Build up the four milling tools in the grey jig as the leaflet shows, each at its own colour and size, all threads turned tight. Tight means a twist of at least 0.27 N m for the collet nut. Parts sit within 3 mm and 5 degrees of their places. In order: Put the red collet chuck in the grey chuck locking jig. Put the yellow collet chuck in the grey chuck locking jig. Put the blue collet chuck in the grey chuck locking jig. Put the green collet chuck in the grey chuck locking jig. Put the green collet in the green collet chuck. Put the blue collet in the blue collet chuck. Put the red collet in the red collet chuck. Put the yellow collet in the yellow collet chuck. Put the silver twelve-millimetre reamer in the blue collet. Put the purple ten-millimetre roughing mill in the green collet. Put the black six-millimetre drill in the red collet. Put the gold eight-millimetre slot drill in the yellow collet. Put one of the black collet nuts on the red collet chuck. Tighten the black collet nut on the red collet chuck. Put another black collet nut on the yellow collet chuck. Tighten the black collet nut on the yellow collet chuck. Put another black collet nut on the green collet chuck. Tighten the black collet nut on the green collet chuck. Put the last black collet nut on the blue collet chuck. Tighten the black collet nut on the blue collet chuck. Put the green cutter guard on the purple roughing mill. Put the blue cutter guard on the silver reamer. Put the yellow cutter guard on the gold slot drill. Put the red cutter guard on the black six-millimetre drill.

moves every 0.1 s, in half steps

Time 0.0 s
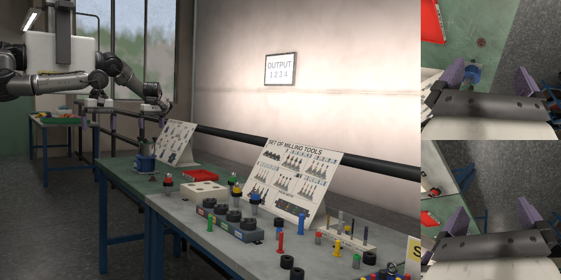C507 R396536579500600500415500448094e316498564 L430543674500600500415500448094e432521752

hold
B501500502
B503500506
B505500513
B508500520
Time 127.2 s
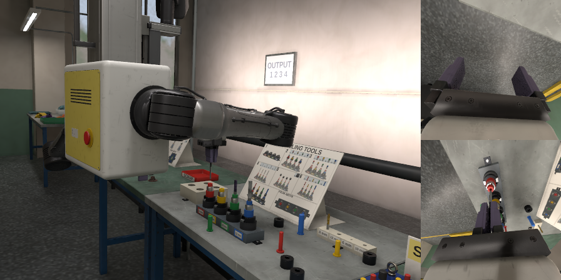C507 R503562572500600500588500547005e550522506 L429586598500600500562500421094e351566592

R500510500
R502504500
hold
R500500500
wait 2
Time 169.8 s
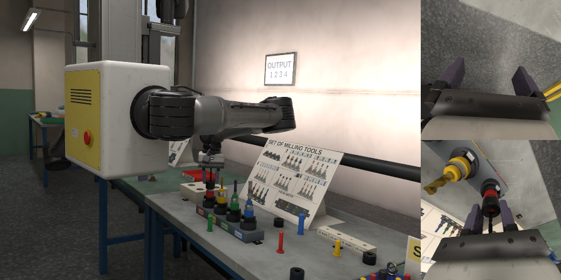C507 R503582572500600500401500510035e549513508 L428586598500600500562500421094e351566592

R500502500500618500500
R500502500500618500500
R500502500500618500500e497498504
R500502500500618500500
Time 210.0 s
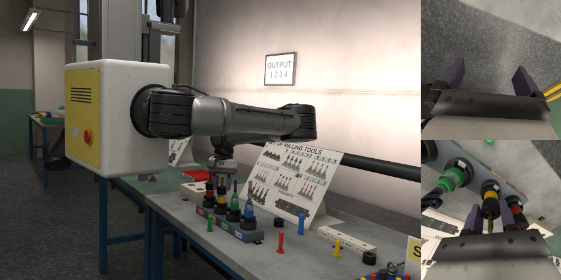C507 R513584555500600499407500536035e561518492 L429587598500600500562500421094e351565591

R498500500500618500500e500510498
R498500500500616500500
R498500500500616500500
R498500502500618500500e501512496
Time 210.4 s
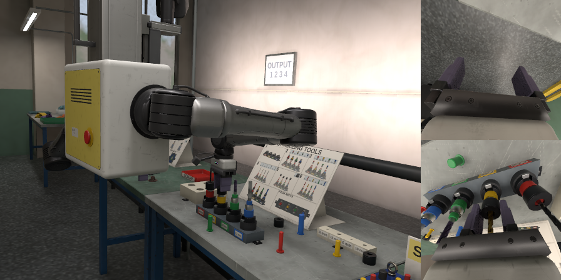C507 R513584555500600499467500594035e561520491 L429586598500600500562500421094e351565592

R498500502500618500500
R498500502500618500500
R498500502500618500500e501512496
R498500502500616500500
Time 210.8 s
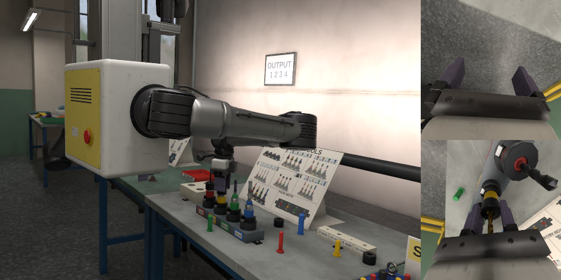C507 R513584555500600500551500586035e561523490 L429587598500600500562500421094e351565591

R498500502500618500500
R498500502500618500500
R500500502500618500500e498516498
R500500502500618502500
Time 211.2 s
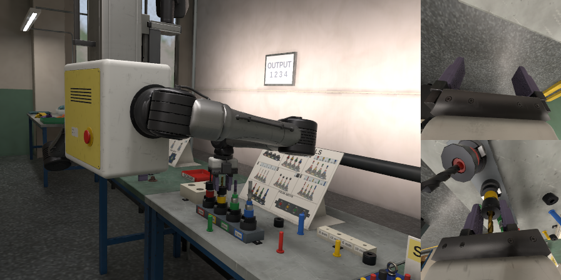C507 R513584555500600499599500516035e561527489 L429587598500600500562500421094e351565591

R500500502502618500500
R500500502500618500500e499516496
R500500502500618500500
R500500502500616500500
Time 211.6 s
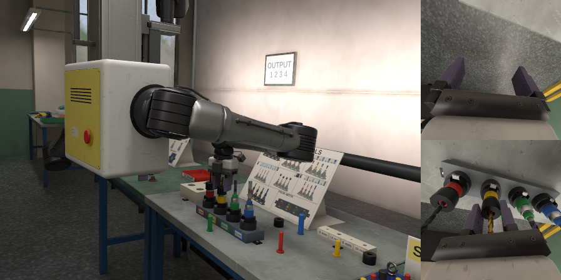C507 R513584555500600500576500435035e560531488 L429586598500600500562500421094e351565592

R500500502502618500500
R500500502502618500500
R500500502500618500500e497520495
R500500502500610500511
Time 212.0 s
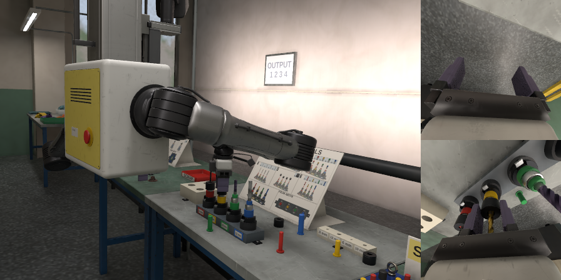C507 R513584555500600500499500400035e559536487 L428587598500600500562500421094e351565592

R500500502500568500500
R500500502500526500500
hold
hold
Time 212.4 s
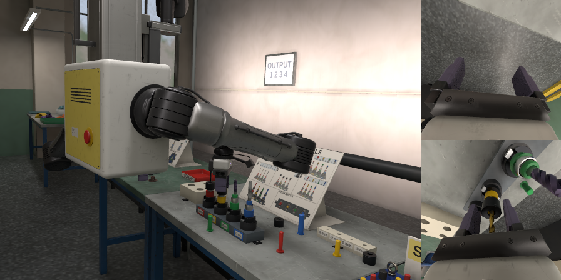C507 R513584555500600500479500402046e559538487 L428586598500600500562500421094e351565592

hold
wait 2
R500500500500450500500
R500500500500402500500
R500500498500382500500e507470503
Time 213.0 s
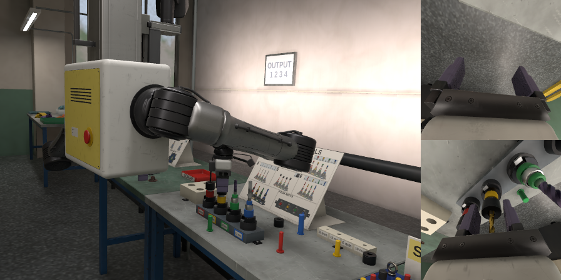C507 R513584555500600500514500401046e559536488 L428587598500600500562500421094e351565592

R500500498500382500500
R500498500500382500500
R500500500500382500500
R500500500500382500500e503476505
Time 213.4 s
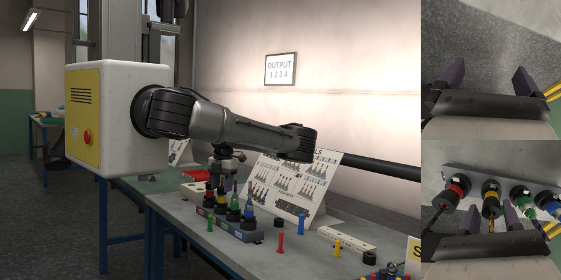C507 R513584555500600500585500447046e560531488 L428586598500600500562500421094e351565592

R500500500500382500500
R500498500500382500500
R500500500500382500500
R500500500500382500500e501480504
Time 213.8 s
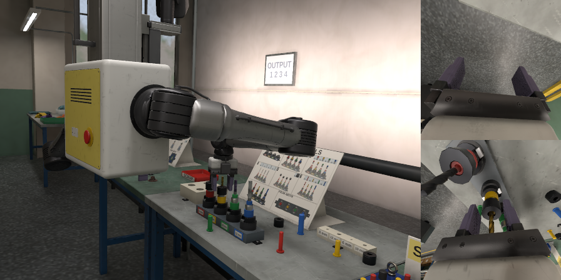C507 R513584555500600500595500532046e561527489 L428586598500600500562500421094e351565592

R500500500500384500500
R500500500500384500500
R500500500500382500500
R500500500500382500500e501478504
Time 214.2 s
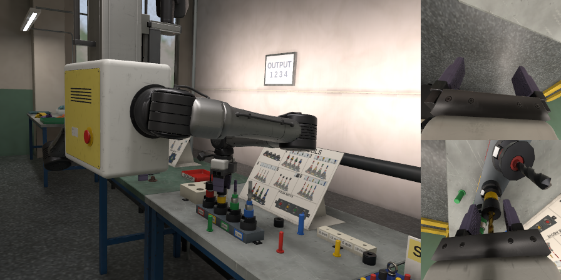C507 R513584555499600500536500593046e561523490 L428587598500600500562500421094e351565591

R500500500500382500500
R502498500500382500500
R500500500500382500500
R500500500500382500500e499486504
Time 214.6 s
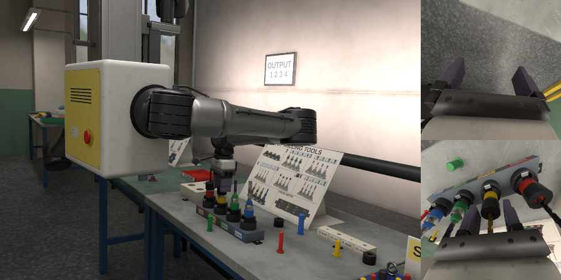C507 R513584555500600500452500588046e561520491 L429586598500600500562500421094e351565592

R500500500500382500500
R500500500500382500500
R500500500500382500500e499484504
R500500500500382500500
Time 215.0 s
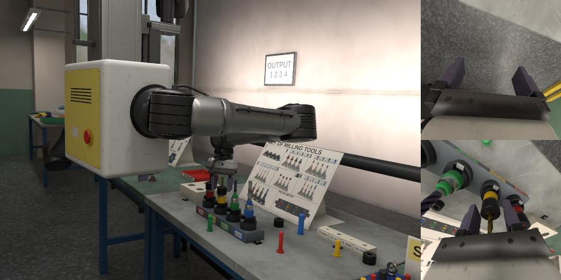C507 R513584555500600499402500519046e561517492 L428587598500600500562500421094e351565592

R500500500500390500477
R500500500502430500500
hold
R500500500500496500500
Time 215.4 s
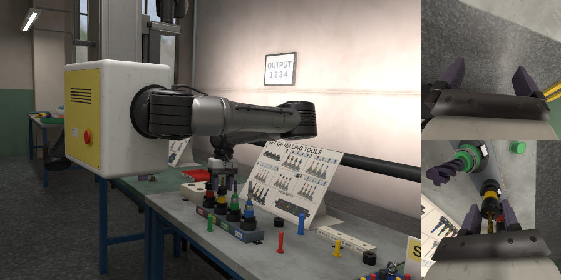C507 R513584555500600500406500467037e561516492 L428586598500600500562500421094e351565592

hold
R500500500
R500500500500508500500
R500500500500548500500
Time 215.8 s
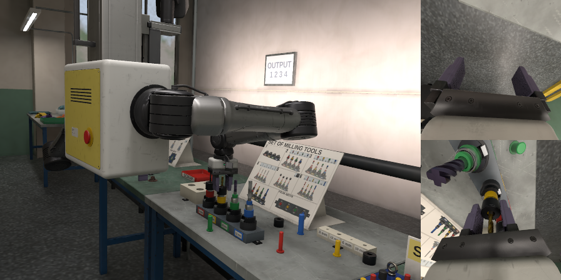C507 R513584555500600500405500469035e561516492 L428586598500600500562500421094e351565592

R500500500500592500500e500502500
R500500500500614500500
R500500500500618500500
R500500500500618500500
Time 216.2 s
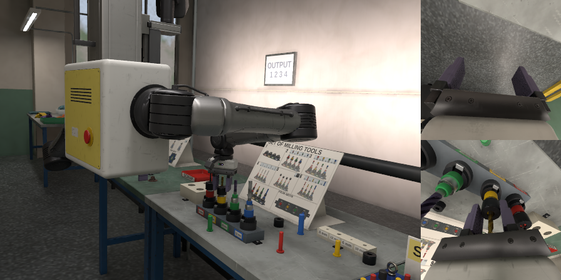C507 R513584555500600500410500543035e561518492 L429587598500600500562500421094e351565592

R498500500500618500500e500510498
R498500500500618500500
R498500500500618500500
R498500500500618502500
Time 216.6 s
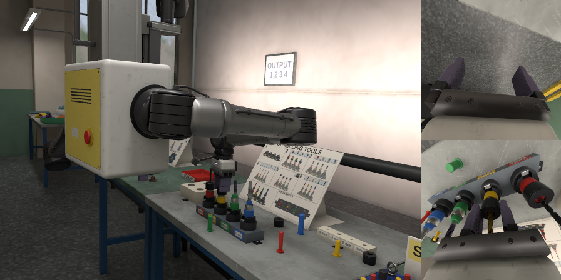C507 R513584555500600500475500597035e561521491 L429587598500600500562500421094e351565592

R498500502500616502500e501512496
R498500502500616500500
R500500502500618500500
R500500502500618500500
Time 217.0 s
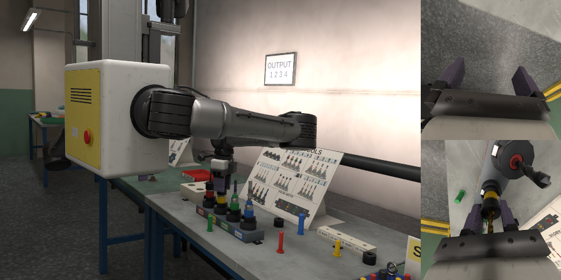C507 R513584555500600500558500582035e561524490 L429587598500600500562500421094e351565592

R500500502500618500500e501514494
R500500502502618500500
R500500502502618500500
R500500502500618500500
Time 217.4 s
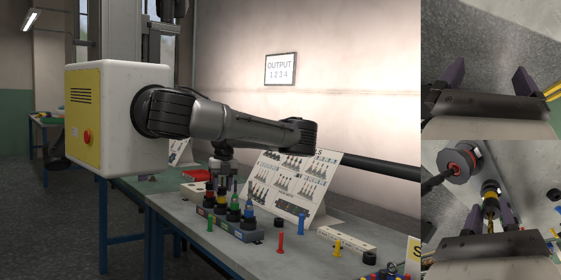C507 R513584555500600500600500508035e561528489 L429587598500600500562500421094e351565592

R500500502500616500500e499516496
R500500502500618500500
R500500502500618500500
R500500502500618500500
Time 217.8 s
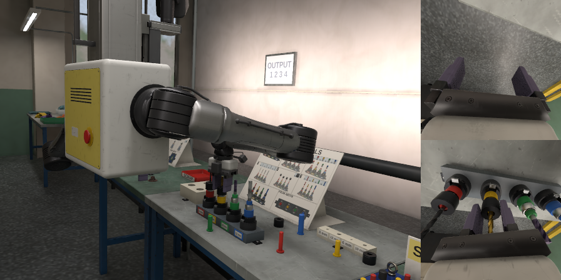C507 R513584555500600500570500429035e560532488 L428587598500600500562500421094e351565591

R500500502500618500500e497520495
R500500502500618500500
R500500500500610500511
R500500500502570500500
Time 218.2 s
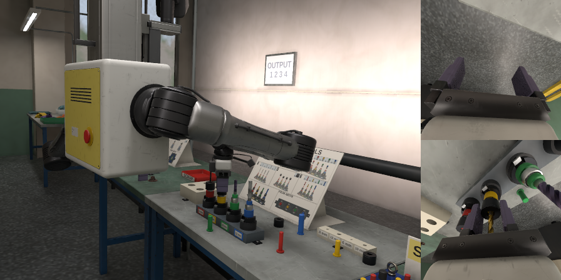C507 R513584555500600500493500400035e559537487 L428587598500600500562500421094e351565591

hold
R500500500500504500500
hold
hold
